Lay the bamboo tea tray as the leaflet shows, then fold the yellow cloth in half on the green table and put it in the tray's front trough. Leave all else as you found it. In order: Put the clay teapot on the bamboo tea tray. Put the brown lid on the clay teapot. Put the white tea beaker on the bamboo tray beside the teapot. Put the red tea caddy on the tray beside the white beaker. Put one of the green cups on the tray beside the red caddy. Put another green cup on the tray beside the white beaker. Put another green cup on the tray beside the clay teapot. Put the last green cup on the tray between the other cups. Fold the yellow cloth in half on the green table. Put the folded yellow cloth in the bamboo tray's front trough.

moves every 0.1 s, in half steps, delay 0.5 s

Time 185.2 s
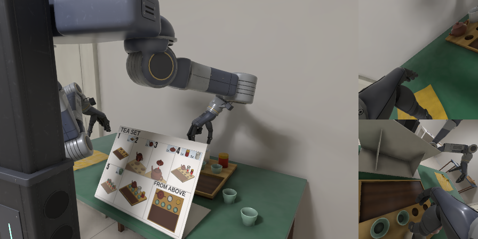C513 R524578495500600500403500474052t515513625i524580626m506580626r490540566l478539560e547514431 L401576524500600500446500416096t515512623i521394624m504394625r487393622l472396602e408568446

B494505472
B490509456
B488511447
B488510447
B490508456
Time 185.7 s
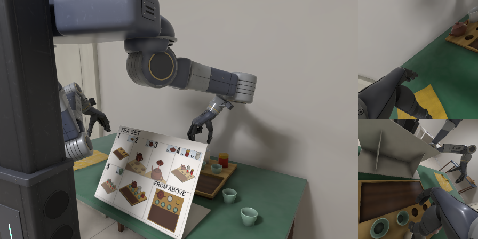C513 R524578495500600500403500475052t515513625i524580626m506580626r490540566l478539560e547514431 L401576524500600500446500416096t515512623i521394624m504394625r487393622l472396602e408568446

B494505472
hold
hold
hold
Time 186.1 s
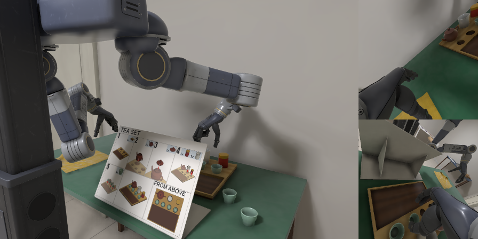C513 R530578481500600499401500486052t515513625i524580626m506580626r490540566l478539560e546514414 L412576524500600500436500423096t515512623i521394624m504394625r487393622l472396602e409568446

hold
hold
R504500471500506500500t500498500i500502500m500503500
R514504445500514500500
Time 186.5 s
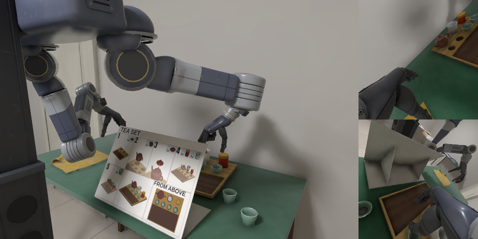C513 R534578469500600500400500496052t515513625i524580626m506580626r490540566l478539560e543514402 L420576523500600500429500429096t515512623i521394624m504394625r487393622l472396602e411568446

R523508421500524500500i500502500
R528510407500532500500e507512385
R528516404501536499500e498510383
R524524408501536499500e488514392
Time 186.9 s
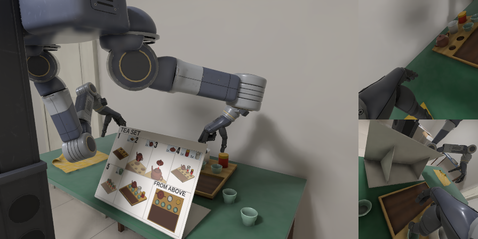C513 R534578469500600500400500495052t515513625i524580626m506580626r490540566l478539560e543514402 L420576523500600500429500429096t515512623i521394624m504394625r487393622l472396602e410568446

R519546425500534500500e479526413
R514566445500530500500e476536443
R508562470500520500500e480532471
R504546487500510500500e490522493
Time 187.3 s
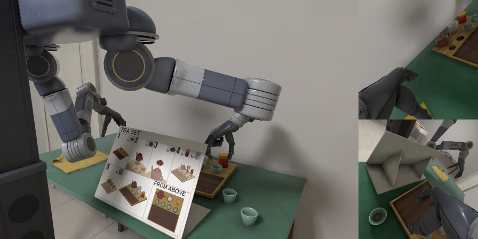C513 R539580453500600500401500513056t515511625i524582626m507583626r490540566l478539560e546516382 L420576523500600500429500429096t515512623i521394624m504394625r487393622l472396602e411568446

R498524496499504499500
hold
R497498500500500500500
hold
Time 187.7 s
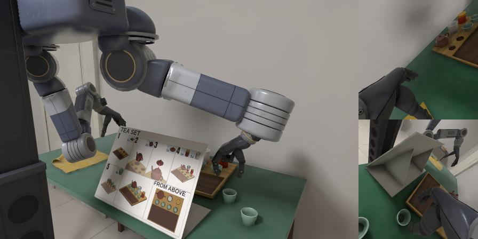C513 R544592436500600500408500539056t515511625i524582626m507583626r490540566l478539560e540523361 L420576523500600500429500429096t515512623i521394624m504394625r487393622l472396602e411568446

hold
hold
hold
hold
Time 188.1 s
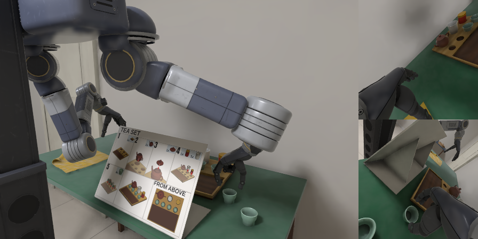C513 R544596435500600500409500542056t515511625i524582626m507583626r490540566l478539560e540525361 L420576523500600500429500429096t515512623i521394624m504394625r487393622l472396602e411568446

R499498501
hold
R497498500
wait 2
R497520500
R496540502
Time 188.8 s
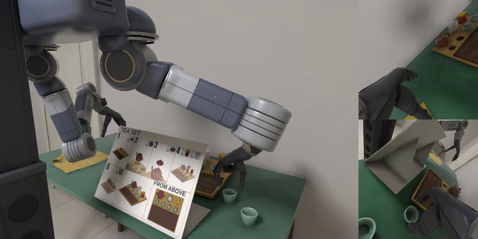C513 R544596435500600500409500542056t515511625i524582626m507583626r490540566l478539560e540525361 L420576523500600500429500429096t515512623i521394624m504394625r487393622l472396602e411568446

R496542502
R497534500
R499518499
R499504499
hold
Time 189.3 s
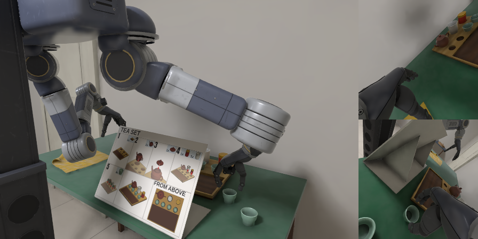C513 R544600436500600500409500542056t515511625i524582626m507583626r490540566l478539560e540526362 L420576523500600500429500429096t515512623i521394624m504394625r487393622l472396602e411568446

hold
R497500500t500509500i500492500m500491500
Rt500512500i500488500m500488500
R497500500t500512500i500488500m500487500
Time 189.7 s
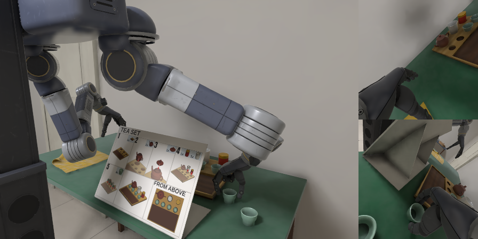C513 R544606436500600500409500542056t515511625i524582626m507583626r490540566l478539560e538530364 L420576523500600500429500429096t515512623i521394624m504394625r487393622l472396602e411568446

R499502499t500501499i500499499m500499499
Rt500509498i499498499m500497498r500500498l501501498
R499498499t501517496i499495498m499494497r500500497
R497480500t501520496i499492499m499491498l501500497e506486497
R497456500t501520495i499490498m500489497r500500497l500500497e508476491
R497432500t501519496r500500497e511468488
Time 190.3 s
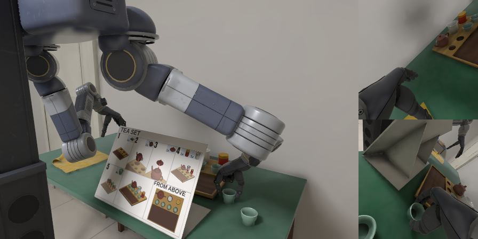C513 R544606436500600500409500542041t516518625i524573626m507574626r490540566l478539560e538530364 L420576523500600500429500429096t515512623i521394624m504394625r487393622l472396602e411568446

R492414506500498500500r500500497l500500498e514462491
R479412527500496500500r500500497l501501498e516462506
R463424550500496500500e518468527
R450452570500496500500r500501497l500501498e518482549
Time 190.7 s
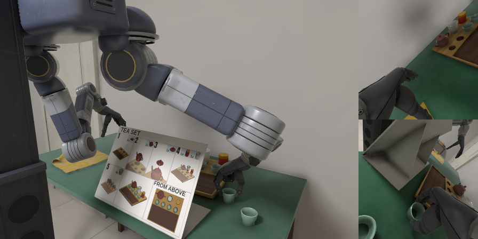C513 R544603436500600500409500542039t515521624i524574625m506575625r490540563l479539557e539527363 L420576523500600500429500429096t515512623i521394624m504394625r487393622l472396602e411568446

R440478584500496500500e515496567
R436492588500494500500e510502579
R436498588501494501500r499501499l500501499e504504585
R436500588501496501500e499506588
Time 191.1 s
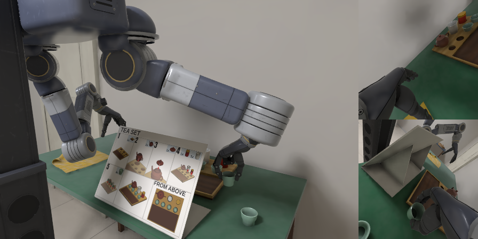C513 R542588439500600500409500541038t515520624i524573625m507574625r490540560l479540554e541521362 L420576523500600500429500429096t515512623i521394624m504394625r487393622l472396602e410568446

R436500588501496499500e493504591
R436500588501494499500r500501499l500500499e488500594
R436500588e481500596
R436498588501496501500e472500596
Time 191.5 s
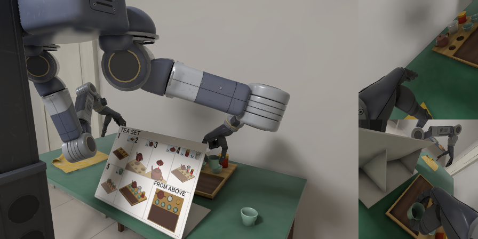C513 R530581456501600500407501537038t515520624i524573625m507574625r491541557l479541552e545519375 L420576523500600500429500429096t515512623i521394624m504394625r487393622l472396602e411568446

R436498588503494500500e464498597
R438500587501494499500e455496597
R438502587501496499500e447498595 L499500499
R440516584503496500500e435504592
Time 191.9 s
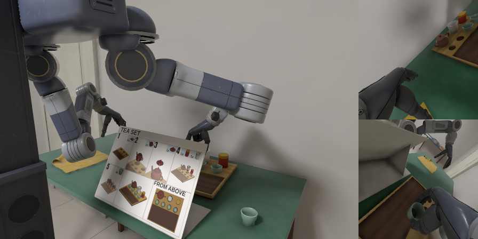C513 R517582476500600500406500533038t515520624i524573625m507574625r490542557l478542551e543519395 L420576523500600500429500429096t515512623i521394624m504394625r487393622l472396602e410568446

R446534575501496501500
R461556551
R477568528501498499500
R492560509
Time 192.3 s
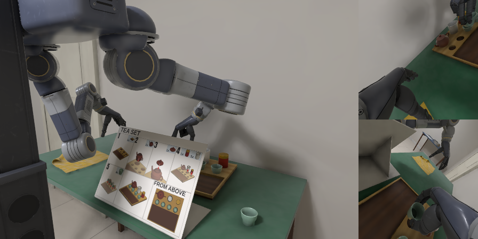C513 R503582496500600500404500530038t515520624i524573625m507574625r490542556l478541551e536518417 L420576523500600500429500429096t515512623i521394624m504394625r487393622l472396602e410568446

R497540500
R500520497
hold
hold
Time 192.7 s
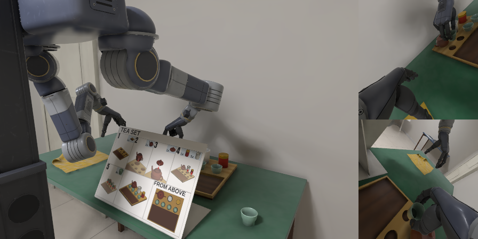C513 R491589513499600499404500527038t515520624i524573625m507574625r490542556l478541551e520521435 L420576523500600500429500429096t515512623i521394624m504394625r487393622l472396602e411568446

hold
hold
R501498496
hold
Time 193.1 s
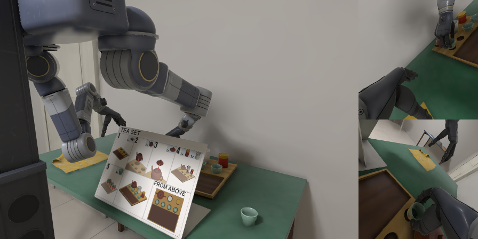C513 R490599514500600500404500527038t515520624i524573625m507574625r490542556l478541551e513525438 L420576523500600500429500429096t515512623i521394624m504394625r487393622l472396602e411568446

R500498494
hold
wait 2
R500502497
R501506496
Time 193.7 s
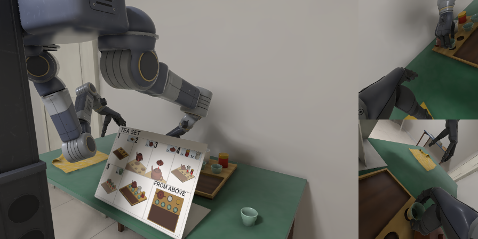C513 R491599514500600500404500527038t515520624i524573625m507574625r490542556l478541551e514525438 L420576523500600500429500429096t515512623i521394624m504394625r487393622l472396602e411568446

R498510496
R498514496
R498514496
R500510497
R500508497
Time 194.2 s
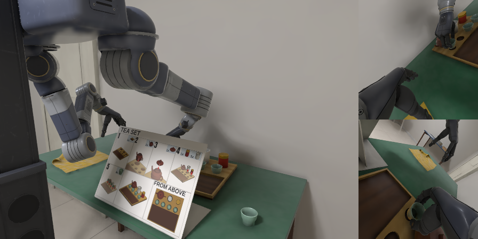C513 R491600514500600500404500527038t515520624i524573625m507574625r490542556l478541551e514526438 L420576523500600500429500429096t515512623i521394624m504394625r487393622l472396602e411568446

R499506499
hold
hold
hold
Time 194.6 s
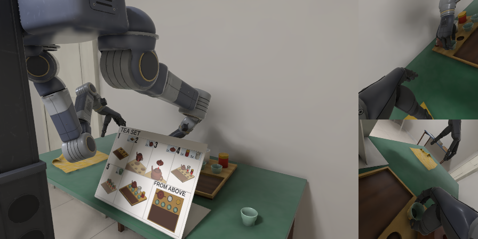C513 R491603514500600500404500527038t515520624i524573625m507574625r490542556l478541551e512527438 L420576523500600500429500429096t515512623i521394624m504394625r487393622l472396602e411568446

Rt501510499i499495500m500494499
Rt500499500i500499500m500499500
R500496497t500499500i500502500m500502500
Rt500498500i500503500m500503500
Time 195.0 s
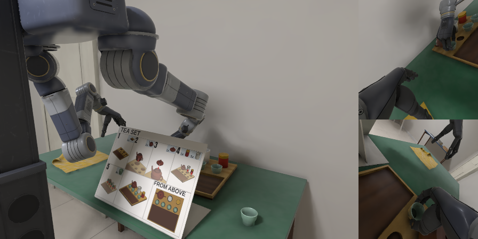C513 R491604514500600500404500527038t515520624i524573625m507574625r490542556l478541551e510528439 L420576523500600500429500429096t515512623i521394624m504394625r487393622l472396602e411568446

Rt500497500i500504500m500504500
R498498496t500493500i500507500m500507500r500499502l500499501
Rm500505500r500497503l501497503
R498496496r500499506l501498505
R498476496r500499504
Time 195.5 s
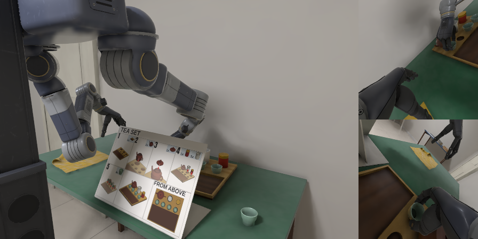C513 R491604514500600500404500527042t515518624i524574625m507575625r490542556l478541551e511528439 L420576523500600500429500429096t515512623i521394624m504394625r487393622l472396602e411568446

R501452496r500500503l500500502e528476493
R507428490499504501500r500500502l500500502e546466482
R513412480496510502500r500500502e558464466
R529422456496514502500r500500502e571470446
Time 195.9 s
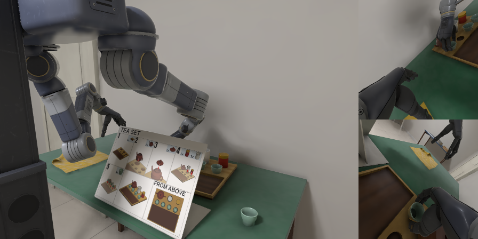C513 R491604514500600500404500527054t515512624i524581625m507582625r490541558l478540552e511528439 L420576523500600500429500429096t515512623i521394624m504394625r487393622l472396602e411568446

R546444434496516502500r500500502l501500502e574480427
R557470419496518502500r500500502e568494413
R559488414494518503500e556502408
R561498412494518503500r500500501l500500501e546504407
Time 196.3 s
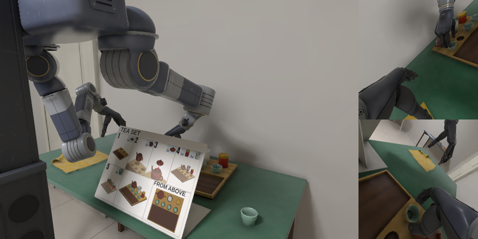C513 R492592513500600499404500529056t515511624i524582625m507582625r490540563l478539557e521521433 L420576523500600500429500429096t515512623i521394624m504394625r487393622l472396602e411568446

R562498413494518503500e536504406
R562498413494520503500e528504407
R561498412494520503500e521500408
R561498412493520505500e514500410
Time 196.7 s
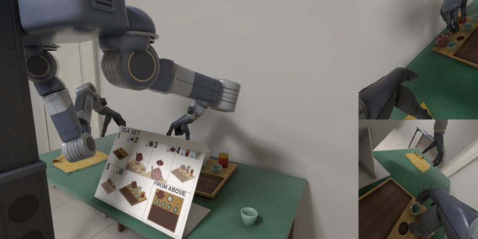C513 R501582500499600497408501539056t515511624i524582625m507582625r490540565l479539559e534518420 L420576523500600500429500429096t515512623i521394624m504394625r487393622l472396602e410568446

R562498413493522505500e507500412
R562498413494522503500e501496412
R562498413494522503500e494498417
R561498412495520506500e489498420
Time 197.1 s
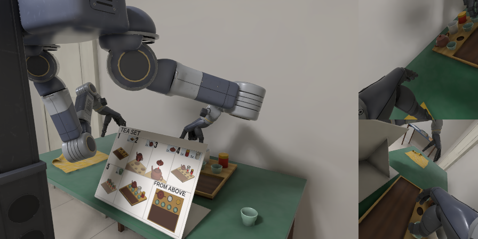C513 R515582481496600494415500553056t515511624i524582625m507582625r490540566l479539559e543519398 L420576523500600500429500429096t515512623i521394624m504394625r487393622l472396602e411568446

R558498412496520504500e486496426
R555498409494520503500e482496427
R552498407496520504500e478496432
R548498406496520504500e474496433
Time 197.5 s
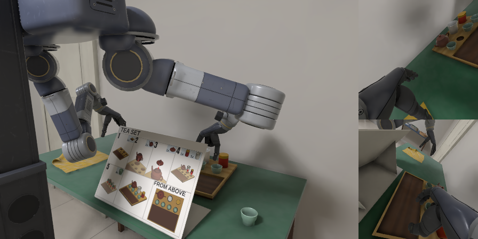C513 R529581461492599491425500566056t515511624i524582625m507582625r490540566l479539560e545519376 L420576523500600500429500429096t515512623i521394624m504394625r487393622l472396602e411568446

R542500403496518504500e471494436
R533506401496516504500e467496438
R526516402496516504500e465506447
R517542421497514503500e470518465
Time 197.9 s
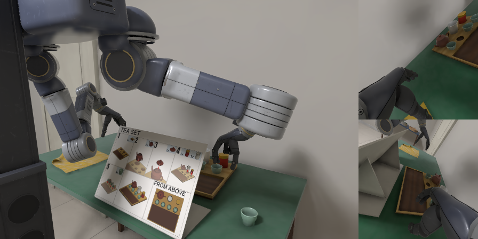C513 R542581442487599489437500577056t515511624i524582625m507582625r490540566l479539560e541519358 L420576523500600500429500429096t515512623i521394624m504394625r487393622l472396602e411568446

R510564447497512503500e478528486
R504562471499508501500e489528501
R501546490499504499500
R499524499
